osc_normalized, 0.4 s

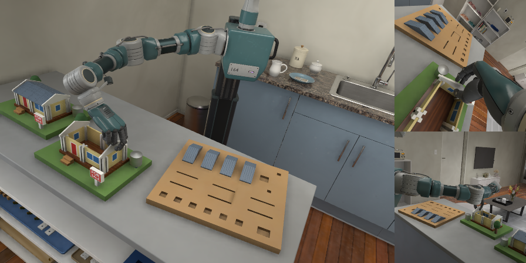R 569 -446 982, 0 3 -100, 43 90 2, 18, tips 15 30 124, 24 63 126, 6 63 126, -10 41 65, -21 39 59. Base. Camera 1323 -265 1538, -85 9 -53, 1 99 15

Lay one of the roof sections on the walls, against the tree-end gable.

[-0.070, 0.152, 0.183, -0.011, -0.026, 0.014, 0.24, 0.000, -0.067, 0.000, -0.004, 0.067, 0.000, 0.004, 0.072, 0.000, 0.000, 0.000, 0.000, 0.000, 0.000, 0.000, 0.000, 0.000, 0.000]
